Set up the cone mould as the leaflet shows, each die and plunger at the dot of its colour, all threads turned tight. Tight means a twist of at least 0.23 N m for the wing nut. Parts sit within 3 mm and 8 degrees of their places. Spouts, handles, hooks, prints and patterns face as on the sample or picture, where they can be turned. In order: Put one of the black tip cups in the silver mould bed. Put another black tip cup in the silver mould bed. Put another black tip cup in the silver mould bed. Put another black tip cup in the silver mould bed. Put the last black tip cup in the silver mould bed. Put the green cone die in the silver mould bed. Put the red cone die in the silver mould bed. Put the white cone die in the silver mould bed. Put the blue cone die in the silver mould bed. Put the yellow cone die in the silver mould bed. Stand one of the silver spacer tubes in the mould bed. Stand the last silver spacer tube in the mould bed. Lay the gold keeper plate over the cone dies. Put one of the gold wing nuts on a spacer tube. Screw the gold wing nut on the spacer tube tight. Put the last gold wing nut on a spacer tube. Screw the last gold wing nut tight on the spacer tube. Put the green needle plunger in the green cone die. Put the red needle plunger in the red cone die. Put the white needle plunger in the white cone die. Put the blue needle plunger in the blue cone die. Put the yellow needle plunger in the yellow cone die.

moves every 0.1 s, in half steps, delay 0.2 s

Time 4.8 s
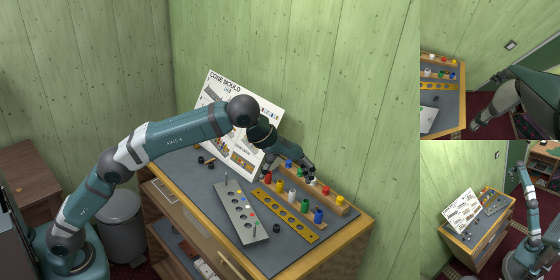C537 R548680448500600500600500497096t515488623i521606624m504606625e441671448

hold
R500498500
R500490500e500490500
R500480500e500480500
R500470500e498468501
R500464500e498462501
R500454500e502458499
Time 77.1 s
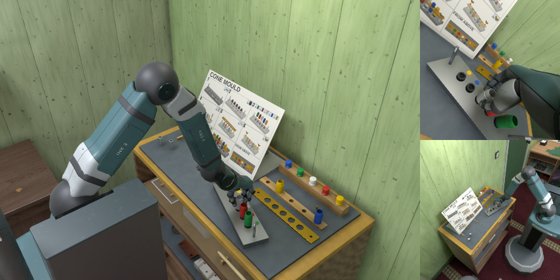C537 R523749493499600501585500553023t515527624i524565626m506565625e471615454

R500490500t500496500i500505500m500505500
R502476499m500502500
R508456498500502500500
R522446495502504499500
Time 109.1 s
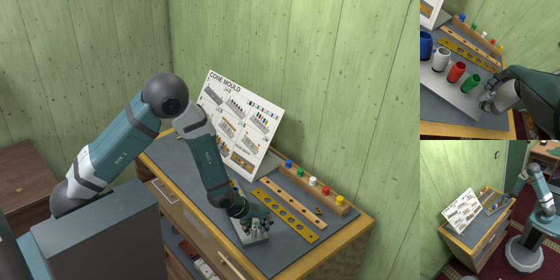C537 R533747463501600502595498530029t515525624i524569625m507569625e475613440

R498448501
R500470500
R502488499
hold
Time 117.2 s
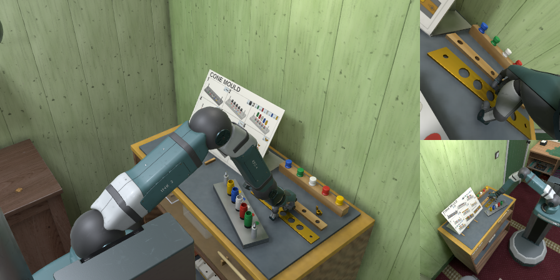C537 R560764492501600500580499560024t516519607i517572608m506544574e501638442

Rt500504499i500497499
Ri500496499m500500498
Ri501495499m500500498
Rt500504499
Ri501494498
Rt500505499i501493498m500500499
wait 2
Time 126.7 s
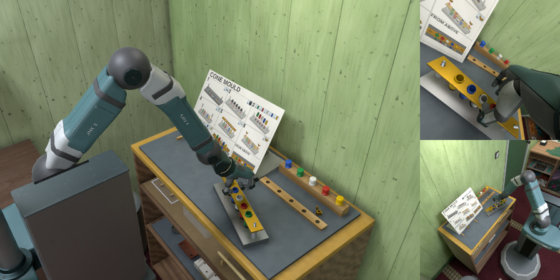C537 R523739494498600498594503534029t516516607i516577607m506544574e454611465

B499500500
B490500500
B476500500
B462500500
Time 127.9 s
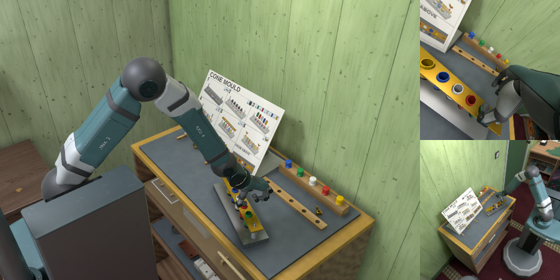C537 R533739480498600498594503535029t516516607i516577607m506544574e464611451

hold
hold
hold
hold
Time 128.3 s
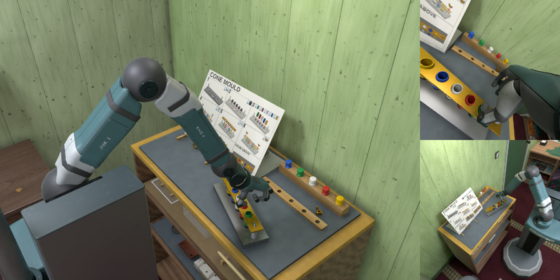C537 R533739480497600498594503534029t516516607i516577607m506544574e464611451

Rt500499502i499502504
Rt502493511i498509513
Rt501484516i498520516
Rt497476513i500521511
Rt499479506i501516503
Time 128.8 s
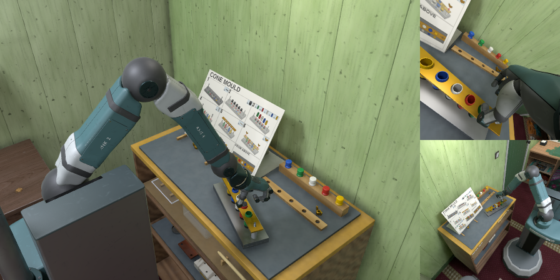C537 R533739480497600498594503534037t517512614i514584617m506544574e464611451

Ri501508500
Rt500495500i501504500
Rt499498500
hold
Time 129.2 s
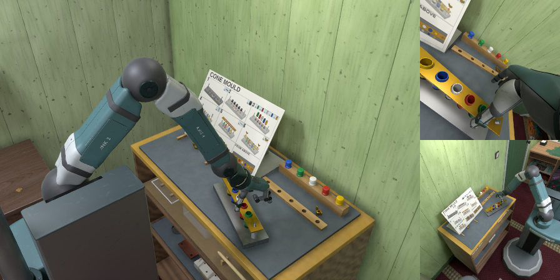C537 R533739480497600498594503534071t516489623i515605624m506544574e464611451

Rt500503501i500497501
R511496501504506499500t500515501i500488501
R524492503508512500500t500516501i500487501
R544494505513520500500i500488500
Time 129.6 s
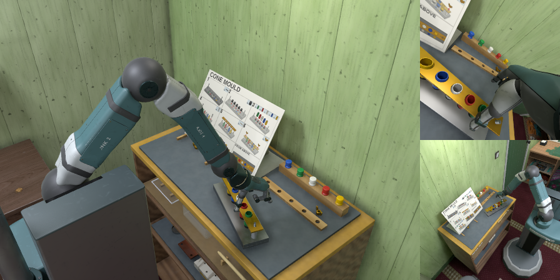C537 R534739480497600498594503534069t515490624i515603625m506544574e465612451

R557500509518526498500t500510500i500489500
R566506511520528498500t500513500i500488500
R568510510522530497500t500514500i500489500
R569512508524530497500t500511500i500489500
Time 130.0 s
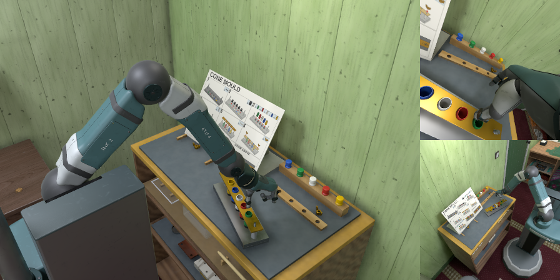C537 R543739482498600509598500520043t515507625i515586626m506544574e469615452

R569514508524530497500t500509500i500488500
R569516508524528497500t500508500i500489500
R568518508524528497500t500507500i500494500
R568520508525528499500t500503500i500497500
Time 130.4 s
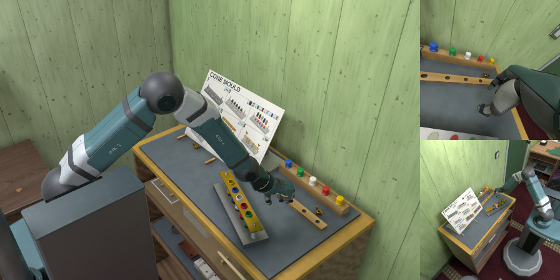C537 R556741484502597523600497501024t515520625i516573626m506544574e474621452

R570520510527528498500i500497499
R570522510526528496500t500505498i500493498m500500498
R569524508526526496500t500502500i499500500m500499500
R568526508526526496500
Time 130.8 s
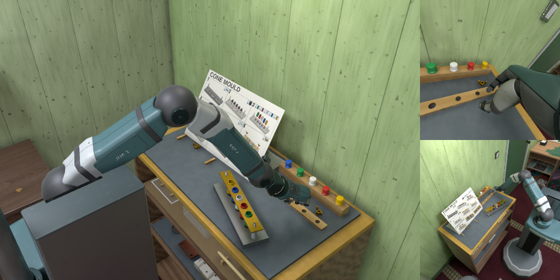C537 R572745488511591541598499478014t515525625i516566625m506544574e483634453

R566528509527524498500m500500501
R554530506522520497500i500501500
R539528503516514497500
R521518500510508497500
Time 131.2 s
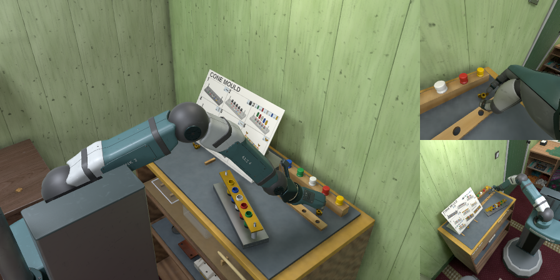C537 R586750491520582554592503461012t515527625i515566625m506543574e489647454

R508506500
hold
hold
R500514500
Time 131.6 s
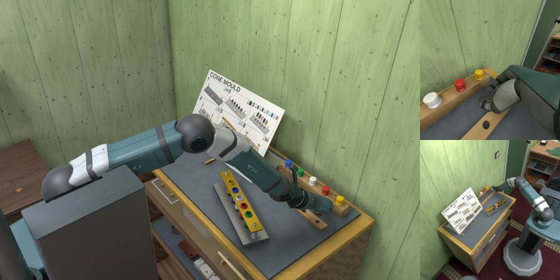C537 R590753491524578558590505457013t515527625i515566625m506544574e490651454

R500528500t500506500i500496500
R500536500
R500532500t500506500i500495500
R500518500t500505500i501495500
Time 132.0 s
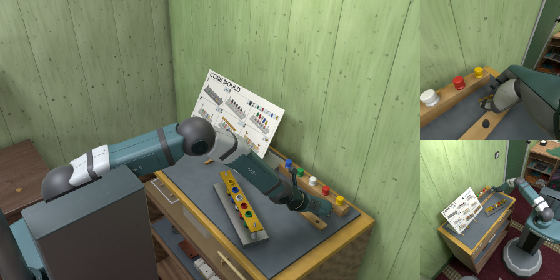C537 R590758491524578558590505457008t515531625i515564625m506544574e491654455

Rt499500500i500497500
Rt500505498i500496499m500500499
Rt501510496i501491497m500500497
Rt501515495i502488495
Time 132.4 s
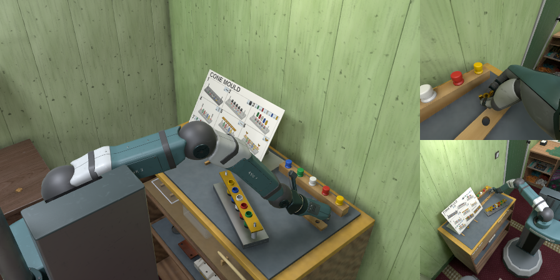C537 R590760491524578558590504457005t515532625i515562626m506544574e492656455

R496500499t501513496m500500497
R487486504t501513496i502488496m500500497
R472470511500496500500m500500497
R446460523500494500500m500500497
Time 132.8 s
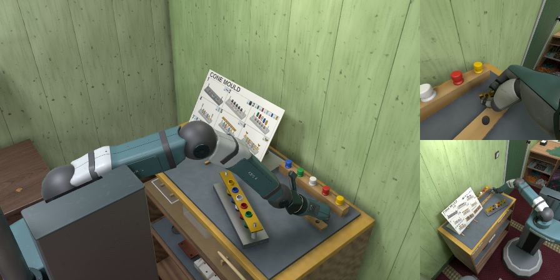C537 R589760491524578558590505457003t516534624i516561625m506544570e491655455

R420460533500492500500
R407462537500490500500m500500497
R404464540498488501500
R404466542499488503500
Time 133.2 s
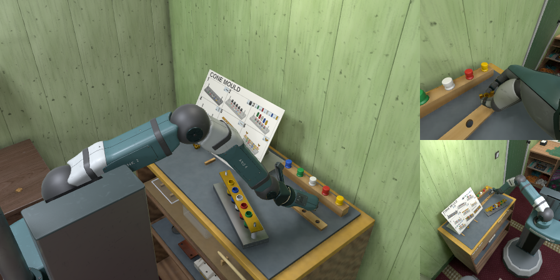C537 R575752497521578559592504462003t516534624i516561625m506544567e486641457

R402468543501488502500m500500497
R400470544500486500500
R400472544500486500500
R401474545501484502500m500501499
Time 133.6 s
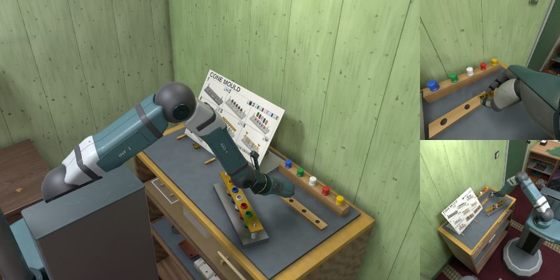C537 R555745504516578560595504470003t516534624i516561625m507544564e477629461

R401474545501484502500
R401476545500484500500
R399478544500482500500
R400480544500482500500
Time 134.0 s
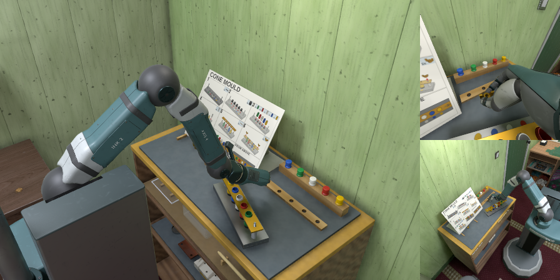C537 R535740512509578562598504480004t516534624i516561625m507545563e468620464

R406484542501482502500
R425494534501486502500
R447504525501490502500
R471504515500494500500
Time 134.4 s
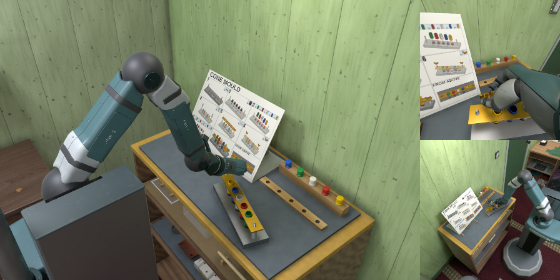C537 R516737519502578562600504491004t516534624i516561625m507545563e460615467

hold
hold
hold
hold
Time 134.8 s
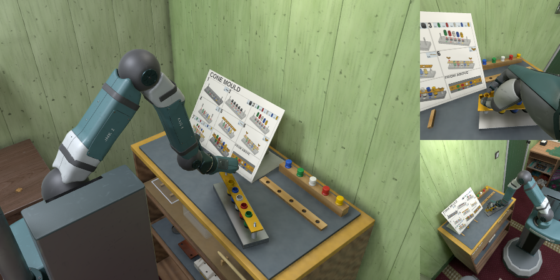C537 R513737521500578562600504494004t516534624i516561625m507545563e459614469

hold
R501502502499498498500
R499506504496494495500
R499508504496494493500
R501510502
R500512500
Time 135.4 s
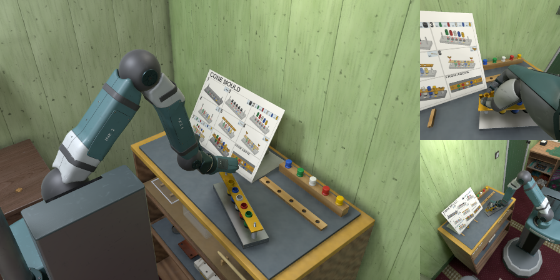C537 R512738522500579561600502497004t516534624i516561625m507545563e459615469

R499512498500500500500
R500510500
R500506500
hold
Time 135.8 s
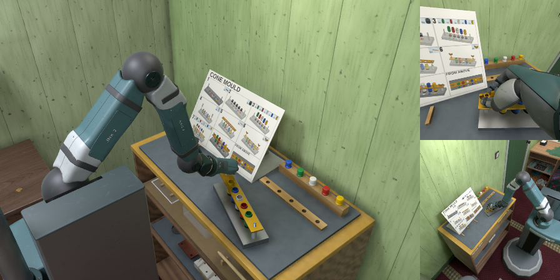C537 R512740522501580561600501498004t516534624i516561625m507545563e461617470

hold
R500502500t500509498i501491498
R500504500t500503499i500497499
Rt500499500i500501500
Rt500497500i500503500
Rt499494500i500505500m500500501
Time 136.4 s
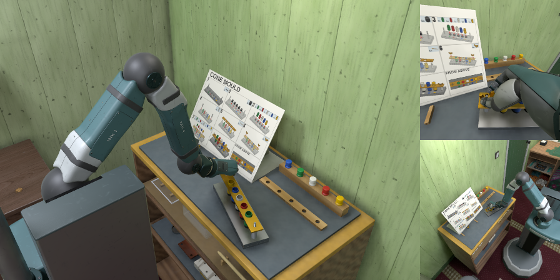C537 R512741522501579561600501498005t516533624i515561625m507545563e461618471

Rt499482500i500517500m500501504
R500500500496496499500t500485500i500514500m500500505
R502498499490494501500t500490500i500509500m500500506
R502496499487492500500m500500505
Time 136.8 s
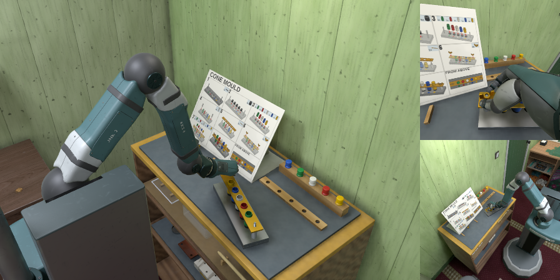C537 R512741522501580560600501498022t515522625i515572625m507545565e461618471

R501496497487492500500m500499505
R499496498487490500500m500499504
R500496500487490500500
R500496500487490500500
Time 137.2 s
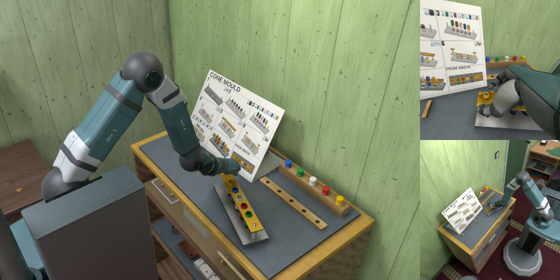C537 R513741521498584553600501503030t515516625i515577625m507544572e460616470

R502496499487490500500
R501496497487490498500
R499496498489490497500
R499498498489490497500
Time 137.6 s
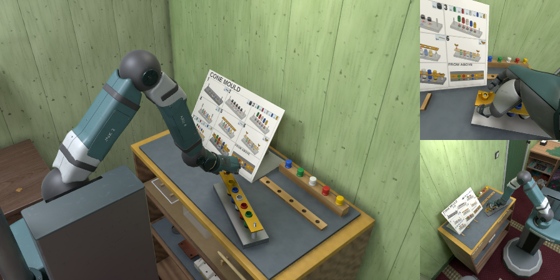C537 R513741521494589545599501511029t515516625i515577625m507544574e459614469

R500498500489488497500
R500498500489488499500
R500496500489488499500
R499496498489488497500
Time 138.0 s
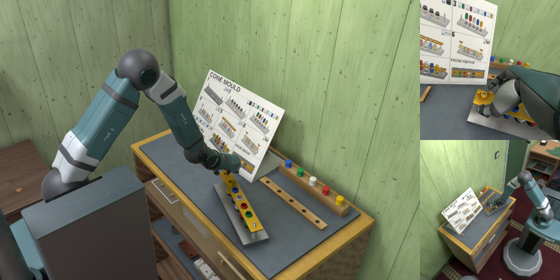C537 R513740520493592538598500518029t515516625i515577625m507544574e458614468

R499496498489488497500
R499498498491488497500
R500498500491488497500
R499498498491488497500
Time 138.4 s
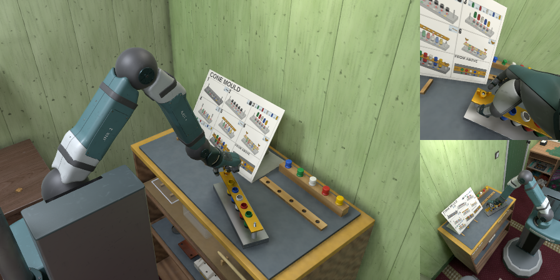C537 R512740519491595529596500527029t515516625i515577625m507544574e457613468

R499498498491488497500
R499500498491488497500
R497500499491488497500
R497500499491488497500
